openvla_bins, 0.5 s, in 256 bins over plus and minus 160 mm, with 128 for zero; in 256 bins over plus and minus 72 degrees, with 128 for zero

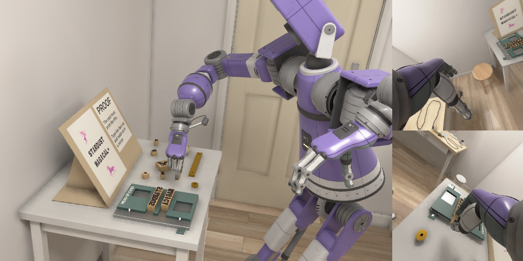R -60 145 1312, -6 91 41, -16 40 -90, 10, tips 15 29 124, 16 63 126, 7 45 63, -10 42 56. L 251 104 765, -8 91 40, 99 1 17, 96, tips 15 12 123, 21 -106 124, 4 -106 125, -13 -107 122. Base. Camera 747, 8 -91 -40

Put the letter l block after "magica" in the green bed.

109 150 78 123 196 159 0 128 128 128 128 128 128 128 128 128 128 128 128 128 128 128 128 128 128 255 128 128 128 128 128 128 128 128 128 128 128 128 128 128 128
